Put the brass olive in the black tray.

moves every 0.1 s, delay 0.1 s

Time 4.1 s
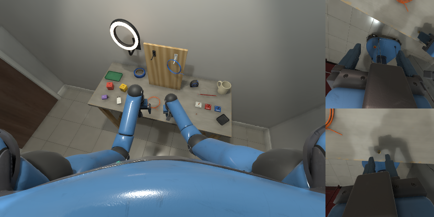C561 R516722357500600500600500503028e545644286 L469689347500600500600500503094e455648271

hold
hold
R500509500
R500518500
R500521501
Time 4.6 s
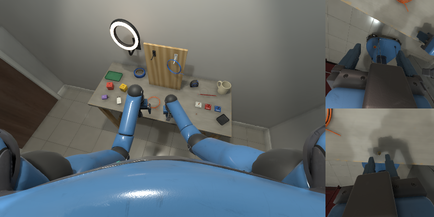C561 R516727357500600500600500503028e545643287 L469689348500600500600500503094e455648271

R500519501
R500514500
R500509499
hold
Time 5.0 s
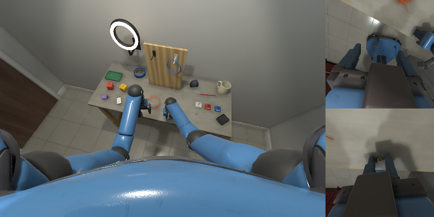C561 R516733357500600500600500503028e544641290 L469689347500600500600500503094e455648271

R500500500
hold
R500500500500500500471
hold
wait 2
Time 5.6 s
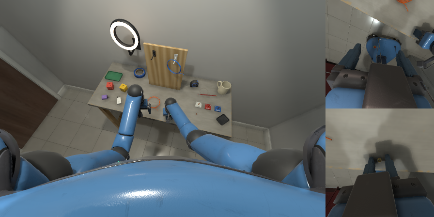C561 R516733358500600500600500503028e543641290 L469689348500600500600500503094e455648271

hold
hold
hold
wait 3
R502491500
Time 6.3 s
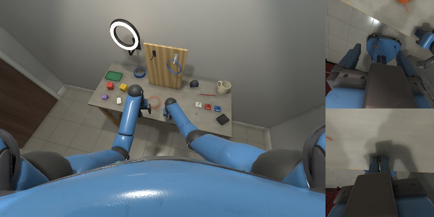C561 R516733358500600500600500503009e543641290 L469689348500600500600500503094e455648271

R505482500
R515477499
R526477498
R538484498
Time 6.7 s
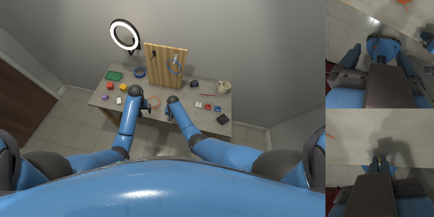C561 R520726357500600500600500503009e546643286 L469689347500600500600500503094e455648271

R547493497
R550498497
R550500498
R550500498
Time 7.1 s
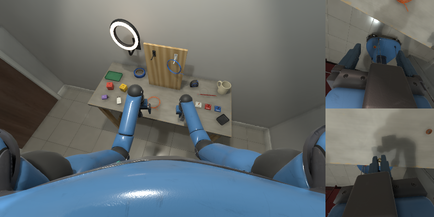C561 R541722357500600500600500503009e553646280 L469689348500600500600500503094e455648271

R550500498
R551500497
R551500497
R550500497
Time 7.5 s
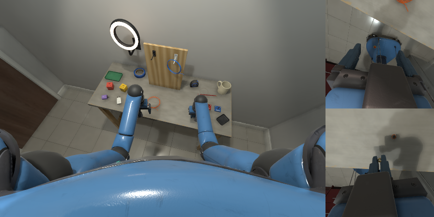C561 R563722356500600500600500503009e559647278 L469689348500600500600500503094e455648271

R550500498
R550500498
R550500498
R550499498
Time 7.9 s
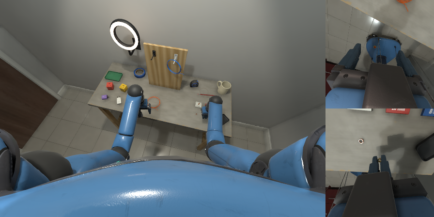C561 R586723356500600500600500503009e565647280 L469689348500600500600500503094e455648271

R550500497
R550500498
R549502498
R543506498500500500500
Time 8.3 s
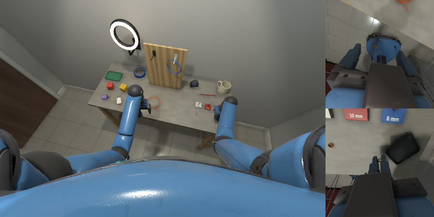C561 R608723355500600500600500503009e574644285 L469689348500600500600500503094e455648271

R534509498
R523511499
R514511499
R506506499
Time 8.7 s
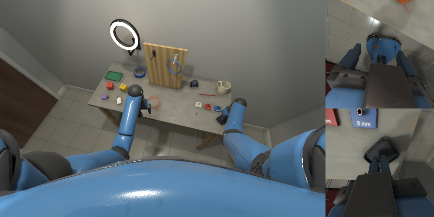C561 R622728355499600500600501503009e583638292 L469689347500600500600500503094e455648271

hold
hold
hold
R500500500
R500503501
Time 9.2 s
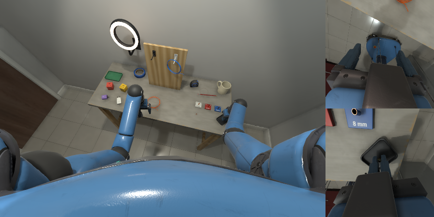C561 R623728355500600500600500503009e584638292 L469689348500600500600500503094e455648271

R500507501
R500508501
R500507501
R499504501
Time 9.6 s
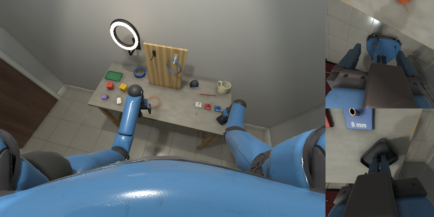C561 R623731355500600500600500503009e585637294 L469689347500600500600500503094e455648271

hold
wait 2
R500500500500500500515
R500500500500500500510
hold
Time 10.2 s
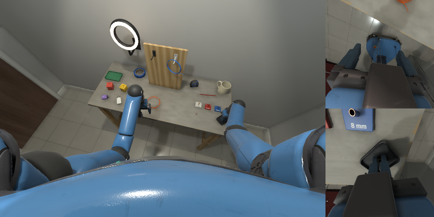C561 R622732355500600500600500503009e585636295 L469689348500600500600500503094e455648271

hold
hold
hold
hold
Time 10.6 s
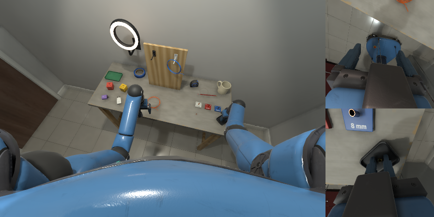C561 R622732355500600500600500503019e585636295 L469689347500600500600500503094e455648271

hold
R500495500
R500487500
R500478499500500500537
R500469499
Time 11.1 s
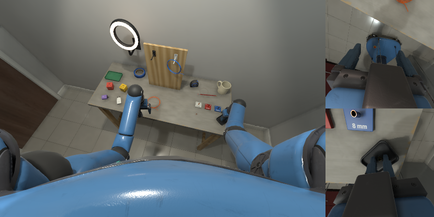C561 R622730355500600500600500503019e584637293 L469689347500600500600500503094e455648271

R500463500500500500540
R500459500500500500540
R500462500499500500540
R500470500499500500540
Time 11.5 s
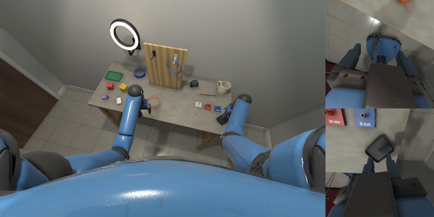C561 R623712355500600501600500503047e581641288 L469689348500600500600500503094e455648271

R500481500500500500539
R500492500
hold
hold
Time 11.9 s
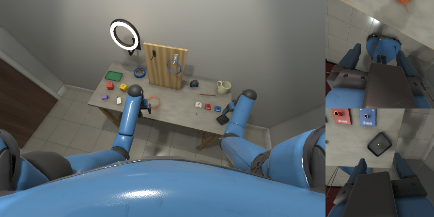C561 R622705355500600500600500503082e580641287 L469689348500600500600500503094e455648271

hold
hold
hold
hold
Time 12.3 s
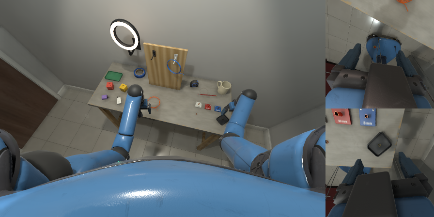C561 R622705355500600500600500503094e580641287 L469689348500600500600500503094e455648271

hold
hold
hold
hold
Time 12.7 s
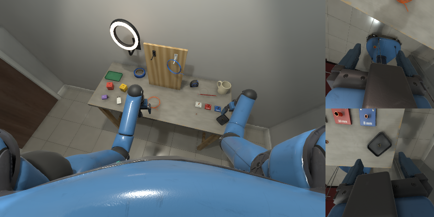C561 R622705355500600500600500503094e580641287 L469689348500600500600500503094e455648271

done
